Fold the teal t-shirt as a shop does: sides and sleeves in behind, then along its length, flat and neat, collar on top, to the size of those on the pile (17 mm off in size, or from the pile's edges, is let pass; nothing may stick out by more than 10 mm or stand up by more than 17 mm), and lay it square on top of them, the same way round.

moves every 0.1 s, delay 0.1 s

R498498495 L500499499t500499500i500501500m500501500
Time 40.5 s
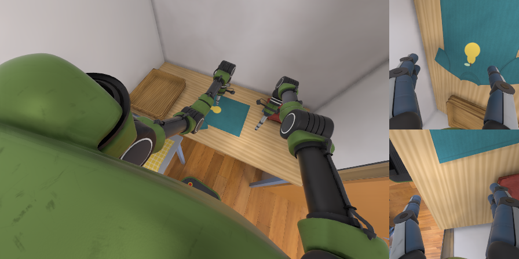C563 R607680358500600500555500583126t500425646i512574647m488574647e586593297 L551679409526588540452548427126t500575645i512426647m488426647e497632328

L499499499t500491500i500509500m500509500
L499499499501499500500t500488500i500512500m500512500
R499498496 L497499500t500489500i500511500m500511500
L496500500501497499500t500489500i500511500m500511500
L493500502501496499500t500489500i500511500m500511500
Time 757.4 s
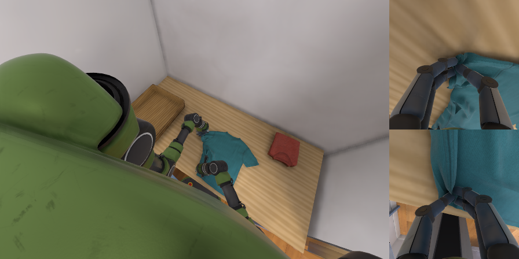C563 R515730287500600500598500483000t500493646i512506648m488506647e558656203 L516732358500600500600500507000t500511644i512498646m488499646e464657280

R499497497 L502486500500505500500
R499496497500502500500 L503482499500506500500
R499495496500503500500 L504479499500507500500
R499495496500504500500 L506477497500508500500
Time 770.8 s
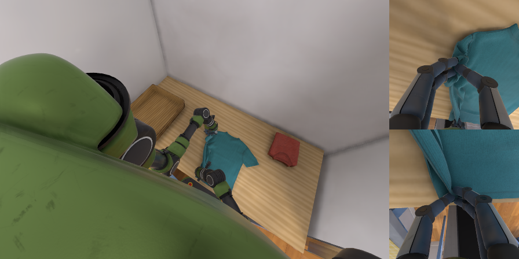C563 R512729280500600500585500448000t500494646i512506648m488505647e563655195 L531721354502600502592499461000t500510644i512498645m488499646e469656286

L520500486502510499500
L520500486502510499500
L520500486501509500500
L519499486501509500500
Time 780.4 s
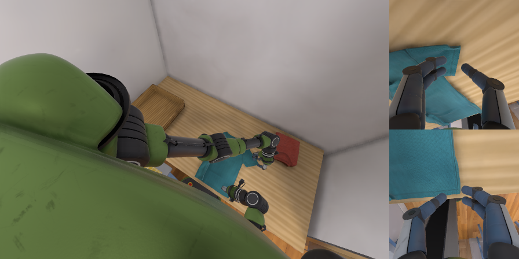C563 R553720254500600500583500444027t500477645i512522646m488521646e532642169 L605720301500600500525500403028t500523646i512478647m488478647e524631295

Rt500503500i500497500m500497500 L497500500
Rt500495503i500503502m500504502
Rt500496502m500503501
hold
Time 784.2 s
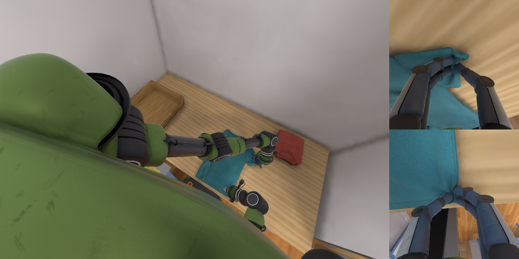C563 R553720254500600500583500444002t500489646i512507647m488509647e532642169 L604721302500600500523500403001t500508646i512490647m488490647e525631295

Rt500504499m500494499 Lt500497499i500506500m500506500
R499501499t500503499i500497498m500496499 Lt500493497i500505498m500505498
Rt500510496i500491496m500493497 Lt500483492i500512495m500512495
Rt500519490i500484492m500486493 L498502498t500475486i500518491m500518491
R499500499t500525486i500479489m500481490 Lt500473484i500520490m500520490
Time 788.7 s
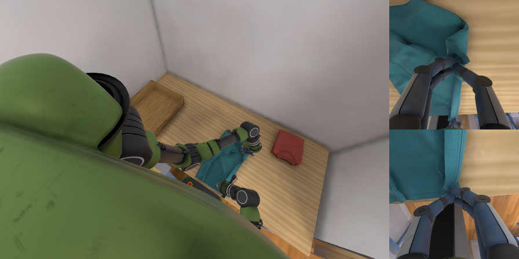C563 R542713260501600500584500445000t500492645i512503647m488505647e551643165 L584709316500600500575500434000t500505646i512492647m488493647e493650291

R490501504 L483500510501485500500
R490501504 L483500510500485500500
R491502505 L483501510500485500500
R490502505 L483502511500485500500
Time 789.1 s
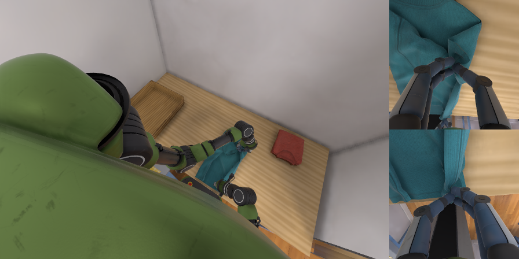C563 R539714261501600500584500445000t500492645i512503647m488505647e555644166 L579709320500600500586501449000t500505646i512492647m488493647e487653289

R490503506 L482503511500486500500
R489504505 L481504511500486500500
R489505506 L481505511501487500500
R489505506 L481505511501487500500
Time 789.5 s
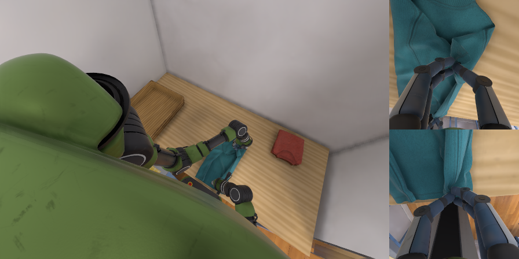C563 R535715263501600500584500445000t500492645i512503647m488505647e560645169 L572711324500600500594500467000t500505646i512493647m488493647e480655287

R490505506 L482505510501487500500
R491505505 L483505510500488500500
R492504504 L487504508500491500500
R494503503 L490502506500493500500
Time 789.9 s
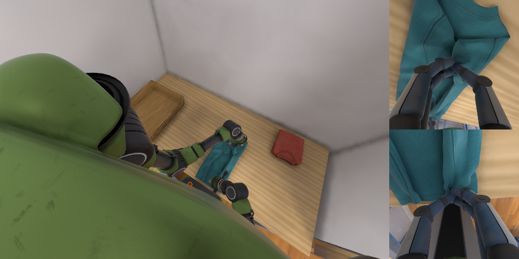C563 R532717266501600500584500445000t500493645i512503647m488505647e562647172 L566713328500600500598500481000t500504646i512493647m488493646e476656285

L493501504
L495501502501497500500
R498500500
hold
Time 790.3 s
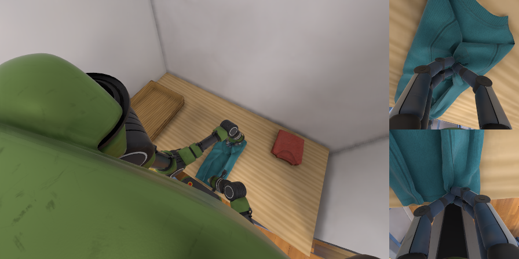C563 R531718266501600500584500445000t500492645i512503647m488505647e563647173 L564713329500600500599500486000t500504646i512493647m488493646e475656284

hold
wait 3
L500499499
L500499498
hold
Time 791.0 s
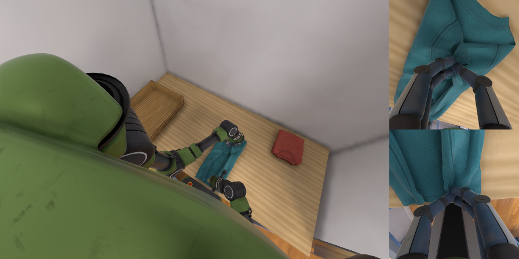C563 R531718267501600501584500445000t500493645i512503647m488505647e563647173 L564713329499600501599501487000t500504646i512493647m488493646e475656284

hold
hold
hold
hold
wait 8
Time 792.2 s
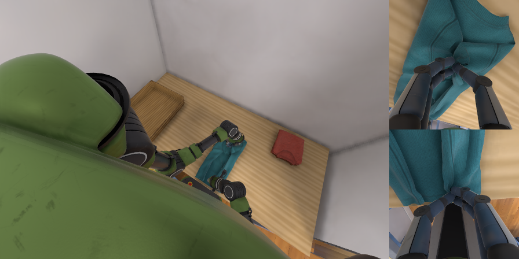C563 R531718266501600501584500445000t500493645i512503647m488505647e563647173 L564713329499600501599501487000t500504646i512493647m488493646e475656284

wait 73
L499500500499500499500
R498500500 L498500501
R496500501 L497501502499499499500
R494499502500501501500 L496502503500498500500
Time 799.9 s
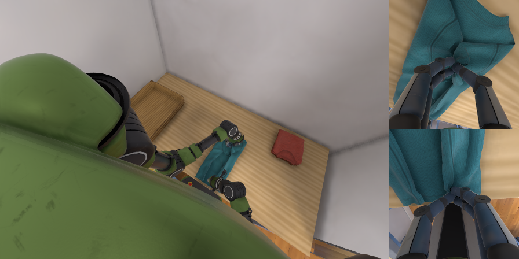C563 R531718267501600501584500445000t500493645i512503647m488505647e563647174 L564713329500600500599500487000t500504646i512493647m488493646e475656284

R493499503 L495502504500497500500
R492499503 L495502504
R492501504 L495503504500498500500
R493502504499500500500 L495504504500498500500
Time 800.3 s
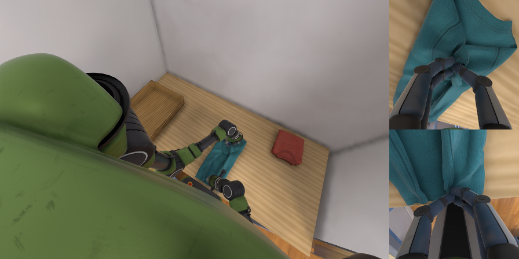C563 R529718268500600500583500444000t500493645i512503647m488505647e564648175 L563714331500600500599500489000t500504646i512493647m488493646e474656284

R493503504 L495505503500497500500
R494503503 L496505502500497500500
R495502502 L497504501
R497501501 L498502501
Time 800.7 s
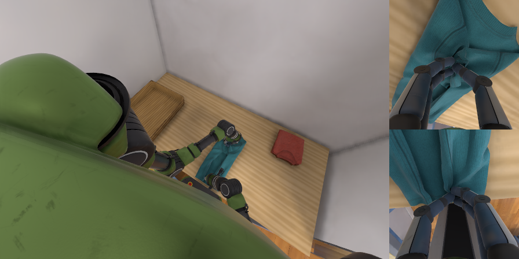C563 R527719269500600499583500444000t500493645i512503647m488505647e565649178 L562716332500600499600500492000t500504646i512493647m488493646e473656284

hold
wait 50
L499500499
R498500500t500516491i500488493m500488494 L499501499t500483490i500513494m500512494
Rt500499497i500505498m500504498 L498502499t500502497i500498498m500497498
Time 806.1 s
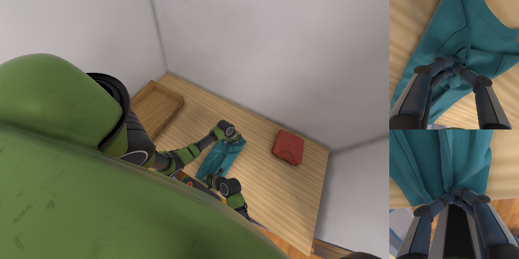C563 R526719269500600499583500444000t500493645i512503647m488505647e565649178 L561717332500600499600500493000t500505646i512493647m488493647e473656284

R497501501t500485500i500518500m500517500 L497502500t500516499i500485500m500484500
R497501501t500481501i500519500m500520500 L496501500t500521500i500482500m500482500
R496500501t500482502i500519501m500517501 L496500500t500520501i500484501m500483501
R496499501t500492500i500510500 L496499500t500510501i500492501m500492501
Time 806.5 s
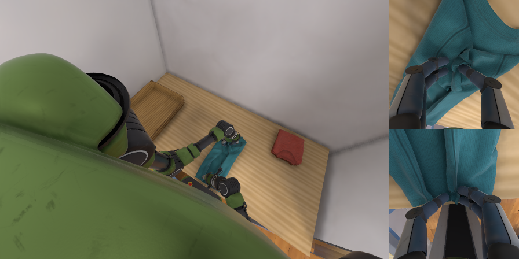C563 R525719270500600499583500444023t500478645i512518646m488520646e565649179 L561718332500600499600500493024t500520645i512479646m488479646e473656284

R496498501t500498500m500503500 L495498500i500498500m500498500
R496498502 L495498500
R496498502 L495498499
R495499502 L494498499500499500500t500499500
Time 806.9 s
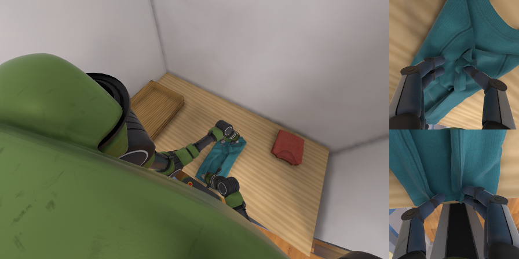C563 R524719271500600499583500444034t500474645i512525646m488525646e565650180 L559717333500600499600500493035t500527646i512475647m488475646e472656283

R495499502 L493498499
R493498503 L491498500
R492497504 L489498500
R492496505 L488497500
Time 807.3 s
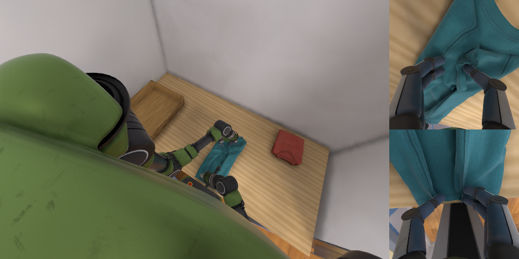C563 R523718272500600499583500444034t500474645i512525646m488525646e566650181 L557717333500600499600500494034t500526646i512475646m488475646e471657282

R492495505 L487495500
R492493504 L487493500
R492491504 L487490500
R493488503 L489488500
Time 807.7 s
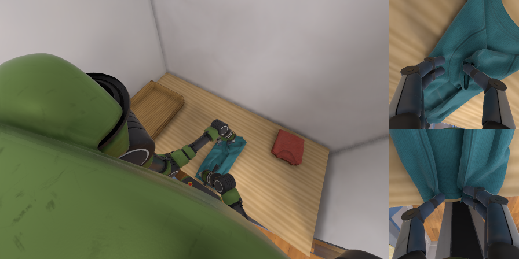C563 R520717273500600499583500444034t500474645i512525646m488525646e566651184 L553715333500600499600500494034t500526646i512475646m488475646e468657280

R495486502 L492486500
R497484501 L495484500
R498483500 L497483499
R499483500 L499483499
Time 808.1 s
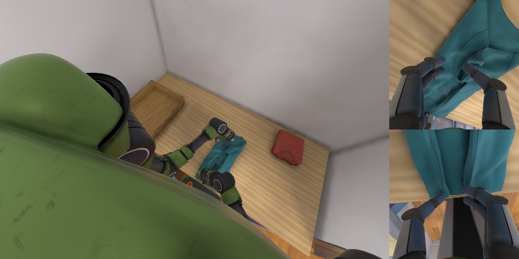C563 R519711275500600500583500444034t500474645i512525646m488525646e566652185 L550709333500600499600500494034t500526646i512475646m488475646e466657279

R499484499 L499484499
R500488499 L500487500
R500491499 L500491500
L500495500
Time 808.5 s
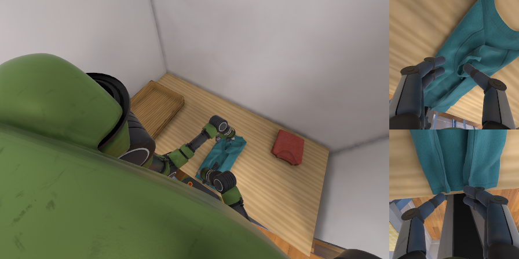C563 R518707275500600500583500444034t500474645i512525646m488525646e566652185 L550705333500600499600500494034t500526646i512475646m488475646e466657279

hold
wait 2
R501499500t500505500i500496500m500496500 L499499500500501499500t500495500i500505500m500504500
R503499501501500500500 L499499501
R510499504501500501500t500505500i500496500m500496500 L500499503499503498500t500495500m500504500
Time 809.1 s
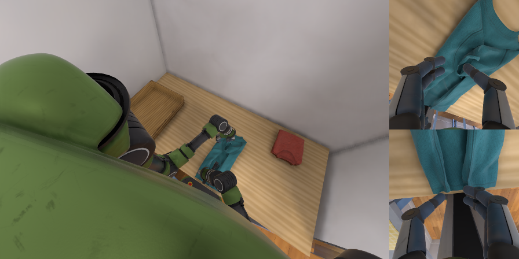C563 R519706275500600499583500444033t500475645i512525646m488524646e566652185 L550704333500600499600500493032t500525646i512476646m488476646e466657279

R518499507502500502500t500501500i500499500m500499500 L500500505499504497500t500499500i500501500m500500501
R529498511502500503500t500507498i500495499m500495499 L501500509498506496500t500495498i500503499m500503499
R538497514503500503500t500502500i500499500m500499500 L501500512498508494500t500499500i500501500m500502500
R545496517503500503500t500506498i500496499m500496499 L501500515497510493500t500497500i500502500
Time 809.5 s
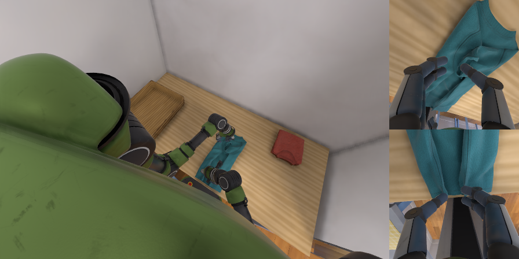C563 R524706277498600501583503444024t500480645i512521646m488521646e563651183 L550705335503600498599496489024t500520645i512480646m488479647e467657280

R549496519503500504500t500499500i500500501m500500501 L501500516497511493500t500496499i500503499m500503499
R550496520503500504500t500497501 L502500516497511492500t500501500i500500501m500501500
R549497521503500504500 L502501516497511492500i500499501
R547498524504500504500 L502501515497511492500
